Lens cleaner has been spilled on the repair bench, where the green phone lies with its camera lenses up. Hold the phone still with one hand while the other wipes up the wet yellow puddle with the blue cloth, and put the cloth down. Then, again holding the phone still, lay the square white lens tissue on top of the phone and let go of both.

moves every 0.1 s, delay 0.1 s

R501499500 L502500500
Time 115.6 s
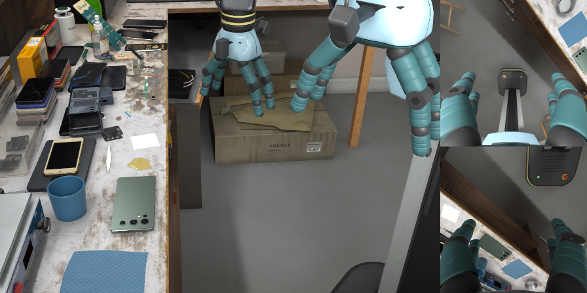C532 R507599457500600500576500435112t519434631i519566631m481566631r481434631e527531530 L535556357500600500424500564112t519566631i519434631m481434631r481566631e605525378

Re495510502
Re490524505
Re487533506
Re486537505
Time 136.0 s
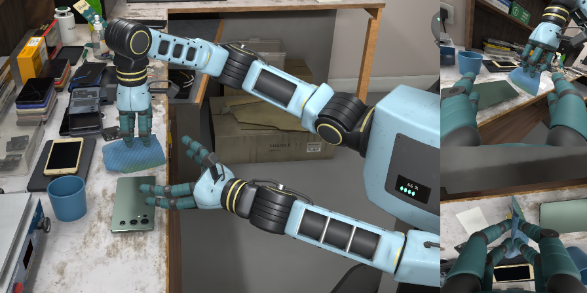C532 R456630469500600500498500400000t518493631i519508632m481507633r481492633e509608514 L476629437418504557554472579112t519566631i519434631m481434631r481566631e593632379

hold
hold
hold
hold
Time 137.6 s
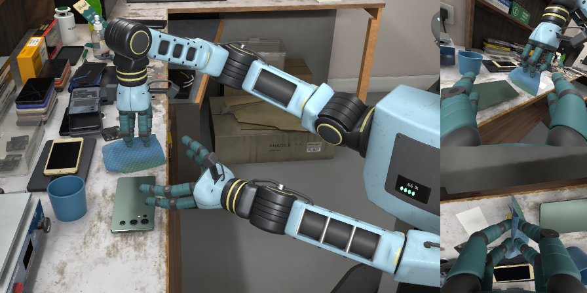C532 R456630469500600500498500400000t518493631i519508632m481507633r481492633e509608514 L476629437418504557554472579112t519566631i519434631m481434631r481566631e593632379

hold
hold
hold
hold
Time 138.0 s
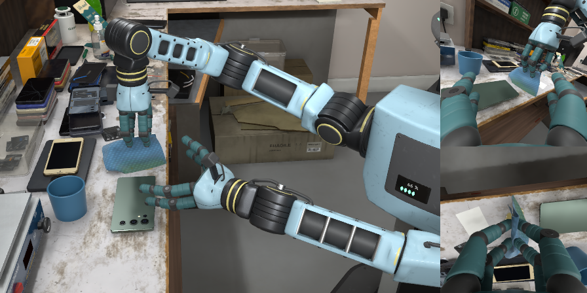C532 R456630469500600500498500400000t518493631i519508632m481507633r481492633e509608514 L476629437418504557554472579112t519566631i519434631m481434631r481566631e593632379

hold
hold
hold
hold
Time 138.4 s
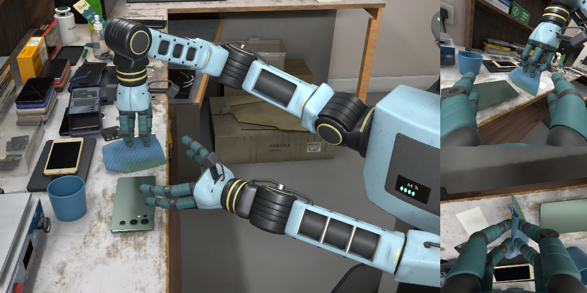C532 R456630469500600500498500400000t518493631i519508632m481507633r481492633e509608514 L476629437418504557554472579112t519566631i519434631m481434631r481566631e593632379

L501504500
L501510500
L501513501
L502512501
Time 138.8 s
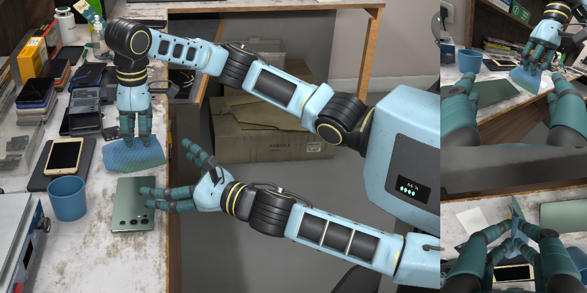C532 R456630469500600500498500400000t518493631i519508632m481507633r481492633e509608514 L476632437418504557554472579112t519566631i519434631m481434631r481566631e593634380

L502508501
hold
hold
hold
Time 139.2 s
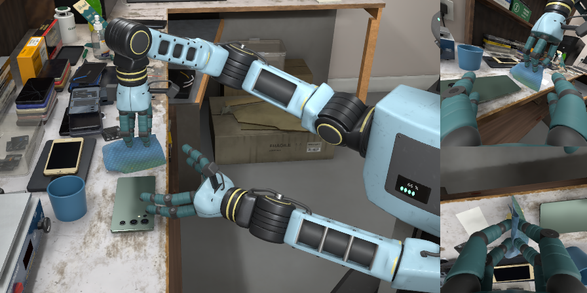C532 R456630469500600500498500400000t518493631i519508632m481507633r481492633e509608514 L476634437418503557554472579112t519566631i519434631m481434631r481566631e593636380

hold
hold
L501500500
L500500500
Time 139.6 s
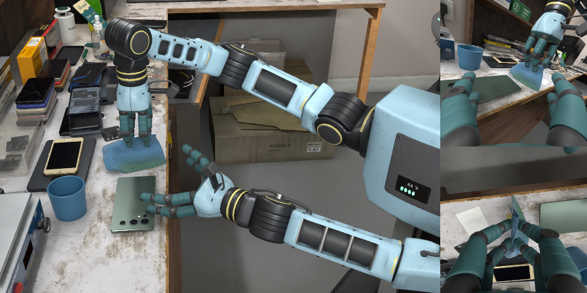C532 R456630469500600500498500400000t518493631i519508632m481507633r481492633e509608514 L476634437418504557554472579112t519566631i519434631m481434631r481566631e593636380

hold
hold
hold
hold
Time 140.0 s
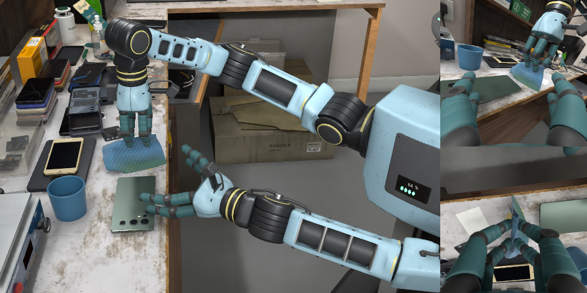C532 R456630469500600500498500400000t518493631i519508632m481507633r481492633e509608514 L475634437418504557554472580112t519566631i519434631m481434631r481566631e593636381

hold
L502501500
L502502500m500499500
hold
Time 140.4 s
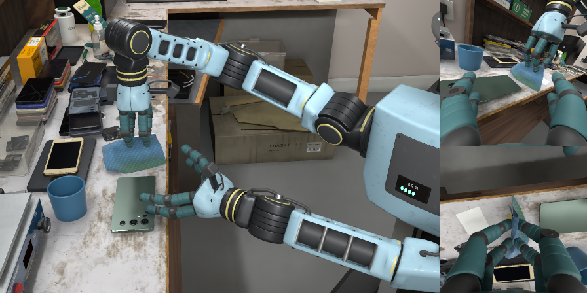C532 R456630469500600500498500400000t518493631i519508632m481507633r481492633e509608514 L476634437418503557554473580112t519566631i519434631m481435632r481566631e593636381

L501502500m500498499
hold
hold
Lm500497499
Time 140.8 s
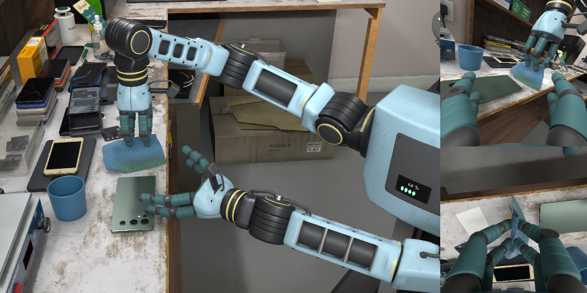C532 R457630469500600500498500400000t518493631i519508632m481507633r481492633e509608514 L476634437418503557554473580112t519566631i519434631m481435632r481566631e593636381

hold
R501501500 Lm500496498
R499509500
R497518500
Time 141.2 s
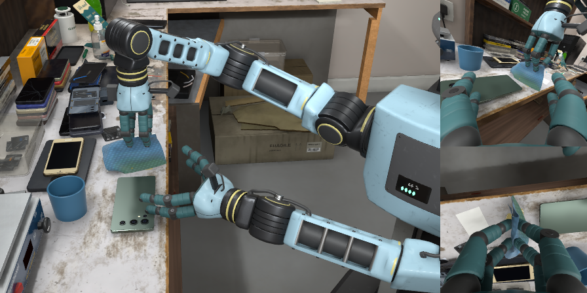C532 R456631469500600500498500400000t518493631i519508632m481507633r481492633e509609515 L476634437418503557554473580112t519566631i519434631m481435631r481566631e593636381

R495524500e497516502 Lm500495498
R494526500e496518501
R495523500
R497518499
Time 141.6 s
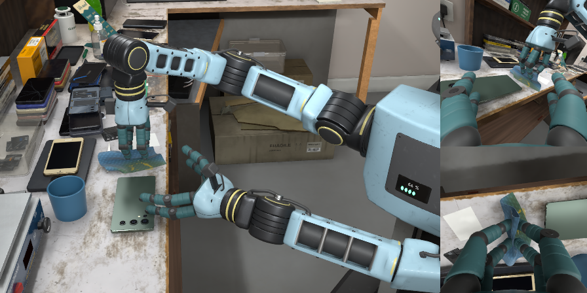C532 R454640469500600500498500400000t518493631i519508632m481507633r481492633e508614515 L476634437418503557554473580112t519566631i519434631m481435631r481566631e593636381

R502510491
R508504485 Lm500495498
R513502488
R515502498
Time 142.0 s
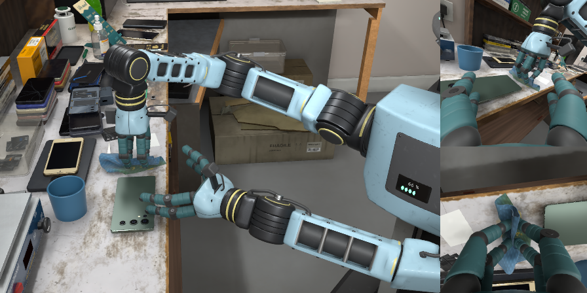C532 R456642466499600501498501400000t518493631i519508632m481507633r481492633e507615515 L476634437418503557554473580112t519566631i519434631m481435631r481566631e593637381

R513502512499500499500 Lm500495498
R508502521 Lm500494498
R499502524
R491502519
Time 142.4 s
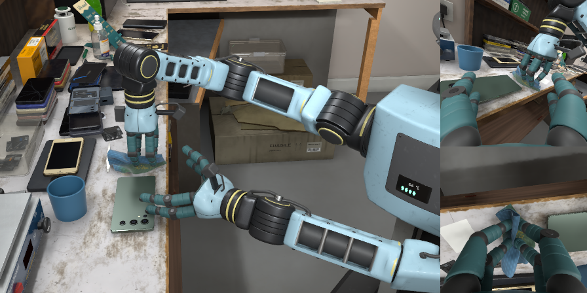C532 R459642471499600499498499400000t518493631i519508632m481507633r481492633e509620519 L476634437418503557554473580112t519566631i519434631m481435631r481566631e593637381

R487502506
R487502493
R492503481
R499503476 Lm500494498
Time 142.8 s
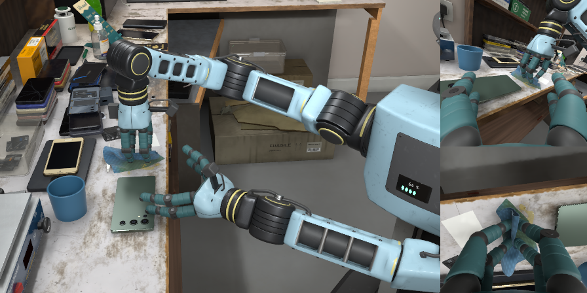C532 R455642471500600500498500400000t518493631i519508632m481507633r481492633e508618518 L476634437418503557554473580112t519566631i519434631m481434631r481566631e593637381

R507502480
R513502489 Lm500494497
R515502504 L500502500
R512502516
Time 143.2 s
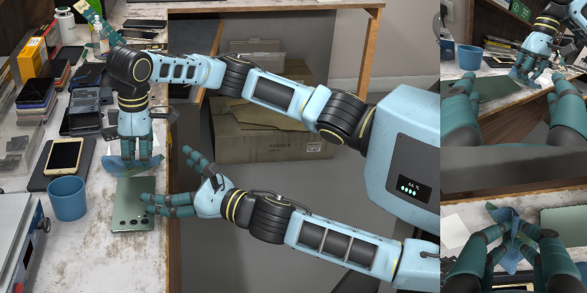C532 R458642466499600500498500400000t518493631i519508632m481507633r481492633e508616516 L476634437418503557554473580112t519566631i519434631m481435632r481566631e593636381

R505502523
R496502523
R489502514 Lm500493497
R486502503
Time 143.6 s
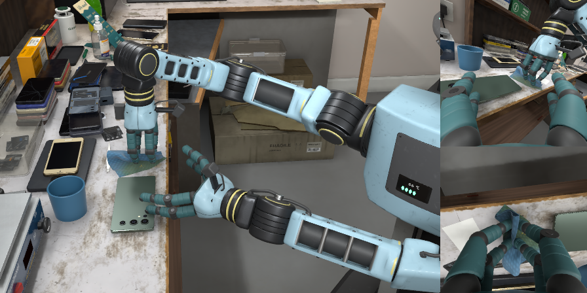C532 R457643473499600499498499400000t518493631i519508632m481507633r481492633e509620519 L476634437418503557554473580112t519566631i519434631m481434631r481566631e593637381

R488502489 Lm500493497
R494502479
R502502476
R510502481
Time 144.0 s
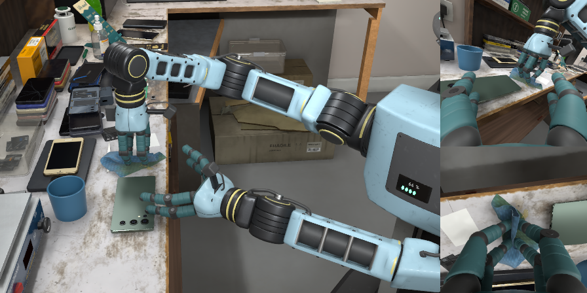C532 R455643467500600500498500400000t518493631i519508632m481507633r481492633e507616515 L476634437418503557554473580112t519566631i519434631m481434631r481566631e593637381

R514502494
R515502507
R509502520
R502502525 Lm500493496
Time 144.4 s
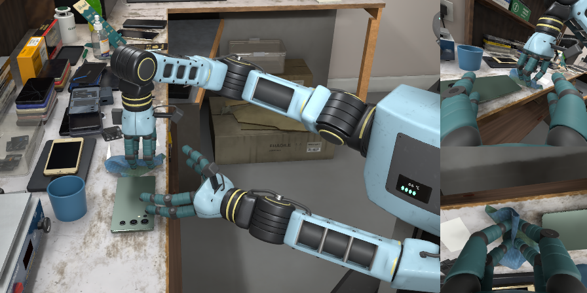C532 R459643468499600500498500400000t518493631i519508632m481507633r481492633e508619518 L476634437418503557554473580112t519566631i519434631m481434631r481566631e593637381

R493502521
R488502511
R487502496 L501501499
R489500486
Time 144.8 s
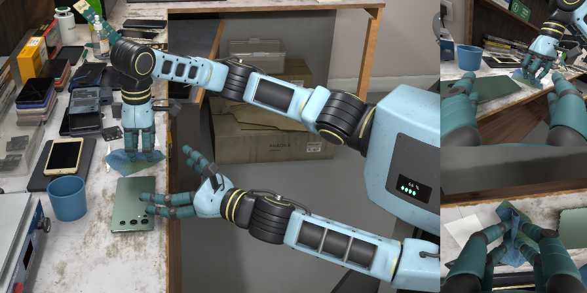C532 R456643473500600499498499400000t518493631i519508632m481507633r481492633e509619518 L476634437418503557554474580112t519566631i519434631m481434630r481566631e593637381

R495491487e496484489
R501480492e498485492
R506468498e500482494 L501502500m500493498
R507464499e503475494
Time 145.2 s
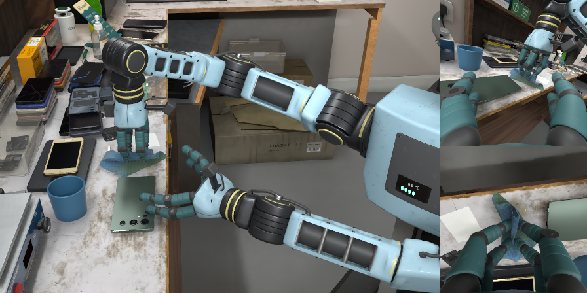C532 R455637469500600500498500400000t518493631i519508632m481507633r481492633e507613515 L476634437418503557554473580112t519566631i519434631m481434631r481566631e593637381

R507464500e505472495
R506469501e506474496
R504481501e504483497
L500502499
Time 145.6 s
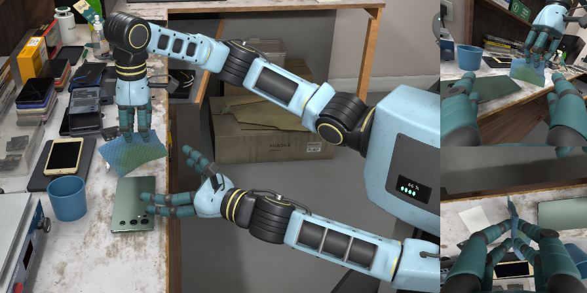C532 R457626469500600500498500400000t518493631i519508632m481507633r481492633e509605513 L476634437418503557554473580112t519566631i519434631m481434631r481566631e593637381

hold
R500500500
hold
hold
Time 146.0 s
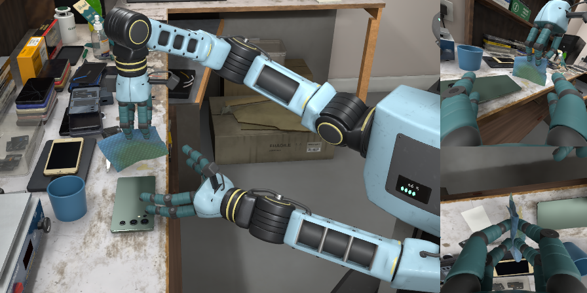C532 R457626469500600500498500400000t518493631i519508632m481507633r481492633e509604513 L476634437418503557554473580112t519566631i519434631m481434631r481566631e593636381

hold
hold
hold
Lm500493496
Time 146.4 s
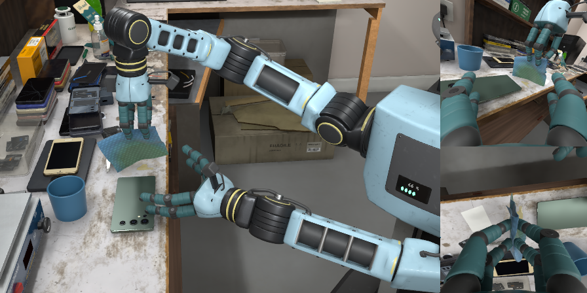C532 R457626469500600500498500400000t518493631i519508632m481507633r481492633e509604513 L476634437418503557554473580112t519566631i519434631m481434631r481566631e593636381

hold
hold
hold
R501499500
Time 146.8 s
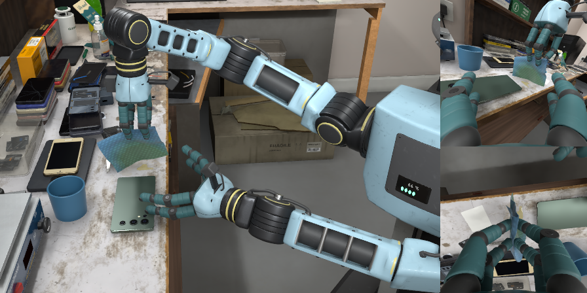C532 R457626469500600500498500400000t518493631i519508632m481507633r481492633e509604513 L476634437418503557554473580112t519566631i519434631m481434631r481566631e593636381

hold
hold
Lm500493497
hold
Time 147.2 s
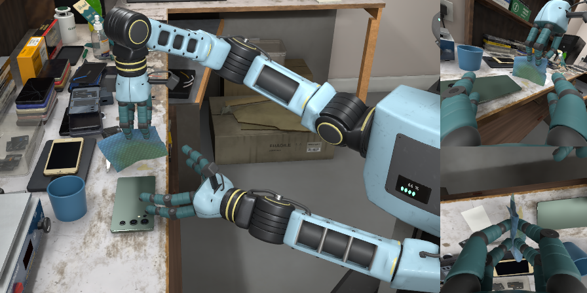C532 R457626469500600500498500400000t518493631i519508632m481507633r481492633e509604513 L476634437418503557554473580112t519566631i519434631m481434631r481566631e593637381

hold
hold
hold
R500512497
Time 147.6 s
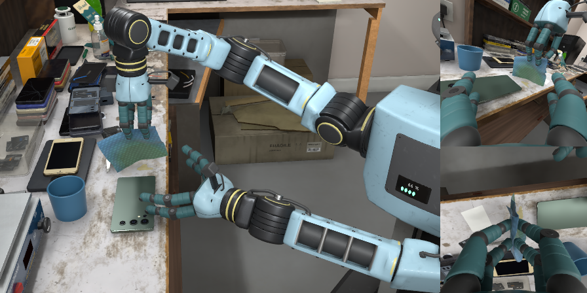C532 R457626469500600500498500400000t518493631i519508632m481507633r481492633e509604513 L476634437418503557554473580112t519566631i519434631m481434631r481566631e593637381

R499524495
R498534493e494522503 Lm500493498
R498536493e494525503
R498533494e496522503
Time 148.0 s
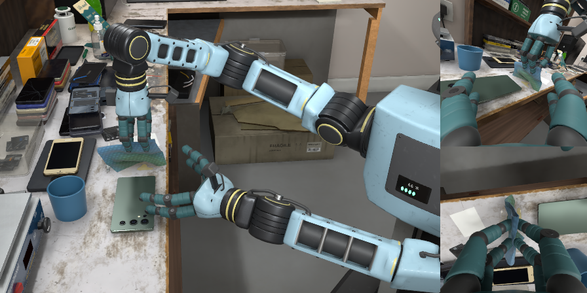C532 R456636467500600500498500400000t518493631i519508632m481507633r481492633e508610514 L476634437418503557554473580112t519566631i519434631m481434631r481566631e593637381

R499527494e497517502
R504516490
R510507486
R516503490 Lm500493496
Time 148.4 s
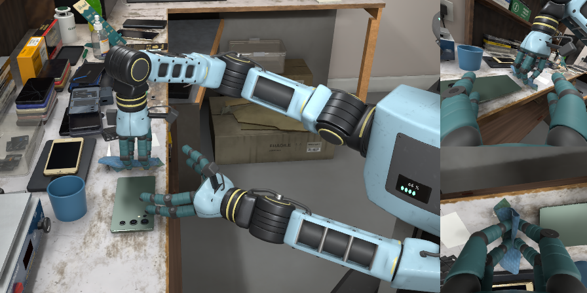C532 R457642464499600500498500400000t518493631i519508632m481507633r481492633e507614514 L476634437418503557554473580112t519566631i519434631m481434632r481566631e593636381

R518503499
R514503511
R507503519
R496503519 L501501500
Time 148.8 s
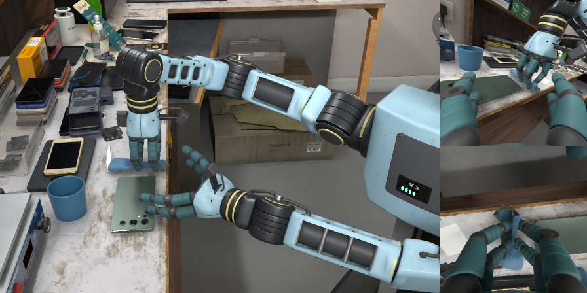C532 R461642465499600500498500400000t518493631i519508632m481507633r481492633e508618518 L476634437418503557554473580112t519566631i519434631m481435631r481566631e593637381

R487503514
R484503501 Lm500492497
R485503490
R494503482
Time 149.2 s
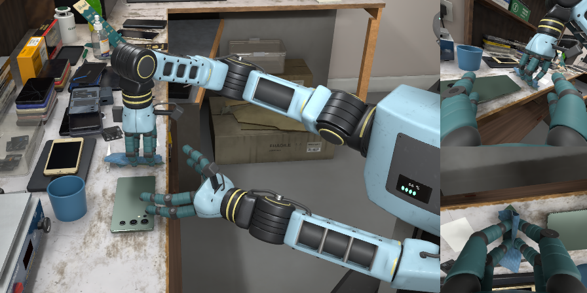C532 R457642467500600500498500400000t518493631i519508632m481507633r481492633e508617516 L476634437418503557554473579112t519566631i519434631m481433631r481566631e593637381

R504503480 Lm500494497
R514503488 L500502499
R519503498 Lm500494497
R515503511 Lm500494497
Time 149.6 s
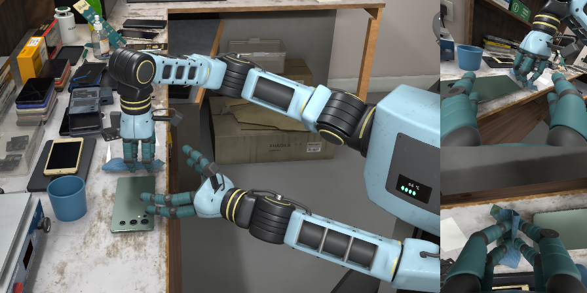C532 R459642463499600500498500400000t518493631i519508632m481507633r481492633e507615514 L476634437418503557554473580112t519566631i519434631m481434631r481566631e593637381

R507503519
R496503520
R487503514
R483503501 L500502499
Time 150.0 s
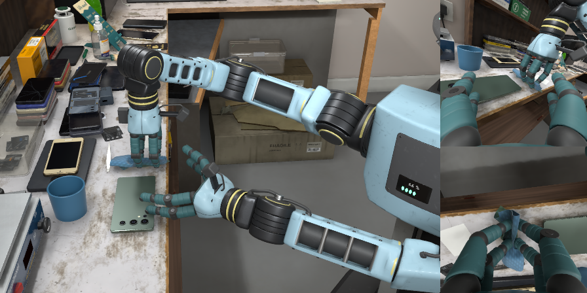C532 R460643468499600499498499400000t518493631i519508632m481507633r481492633e509619518 L476634437418503557554473580112t519566631i519434631m481433631r481566631e593637381

R485501490
R492492489 L500502499
R499482493
R505470498
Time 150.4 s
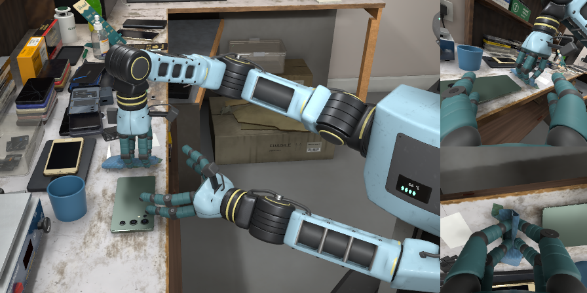C532 R456640466500600500498500400000t518493631i519508632m481507633r481492633e507615514 L476634437418503557554473580112t519566631i519434631m481434631r481566631e593636381

R508464499e503478495
R508464499e506471496
R507468500e507472497
R504480502e505482498
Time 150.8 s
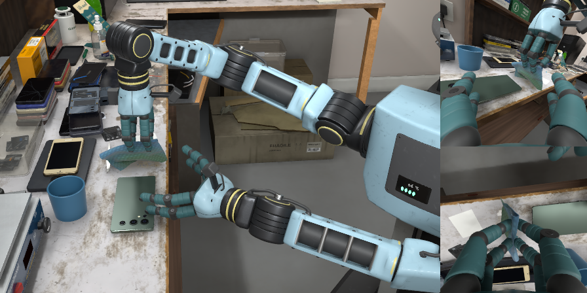C532 R458628465500600500498500400000t518493631i519508632m481507633r481492633e508606513 L476634437418503557554473580112t519566631i519434631m481434631r481566631e593636381

R502491501
Lm500494498
R501499500
hold
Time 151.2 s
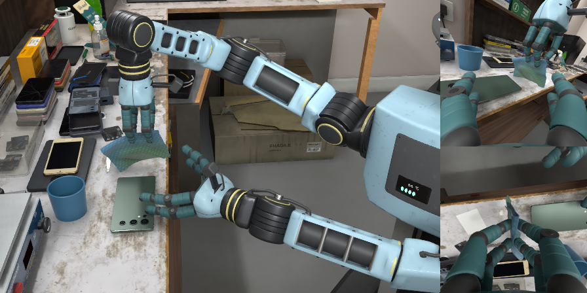C532 R459626466500600500498500400000t518493631i519508632m481507633r481492633e509604512 L476634437418503557554473580112t519566631i519434631m481434631r481566631e593636381

hold
hold
R500500500
R499501500 Lm500494497
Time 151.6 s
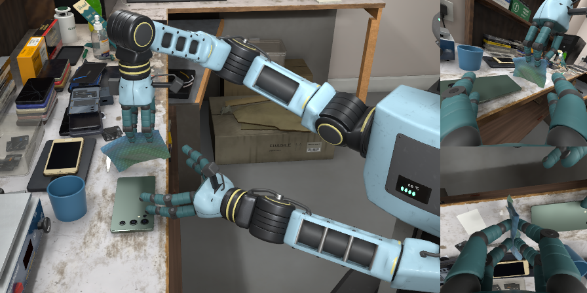C532 R459626466500600500498500400000t518493631i519508632m481507633r481492633e509604512 L476634437418503557554473580112t519566631i519434631m481434631r481566631e593636381

hold
hold
hold
hold
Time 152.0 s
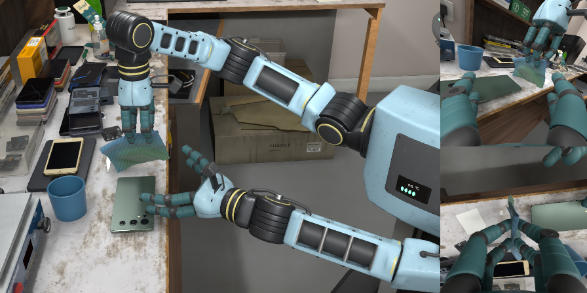C532 R458626466500600500498500400000t518493631i519508632m481507633r481492633e509604512 L476634437418503557554473580112t519566631i519434631m481434631r481566631e593636381

hold
hold
hold
hold
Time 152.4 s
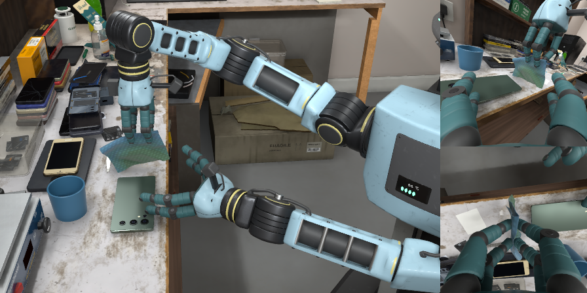C532 R458626466500600500498500400000t518493631i519508632m481507633r481492633e509604512 L476634437418503557554473580112t519566631i519434631m481434631r481566631e593636381

hold
hold
hold
hold
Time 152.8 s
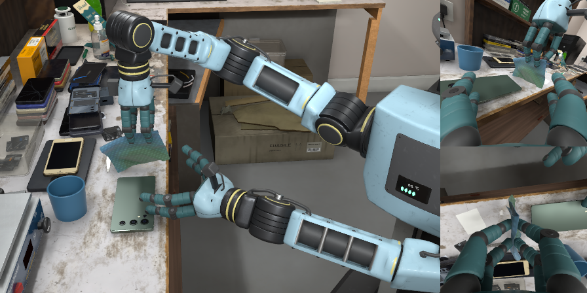C532 R458626466500600500498500400000t518493631i519508632m481507633r481492633e509604512 L476634437418503557554473580112t519566631i519434631m481434631r481566631e593636381

hold
hold
hold
hold
